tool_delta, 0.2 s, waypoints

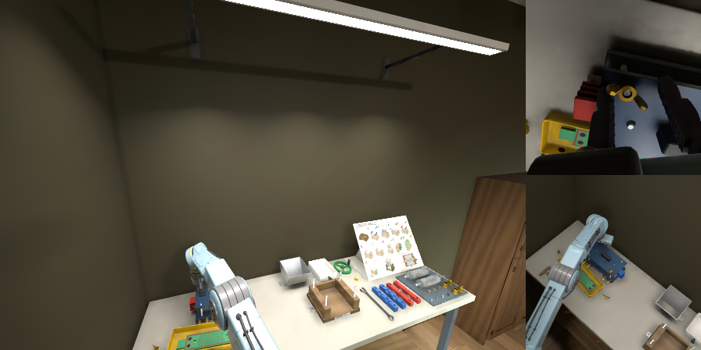R -292 679 688, -10 98 15, 76 -2 65, 38. Base. Camera 773, 0 21 98, 100 0 0

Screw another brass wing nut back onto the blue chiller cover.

R498504500500500470497 B500500500
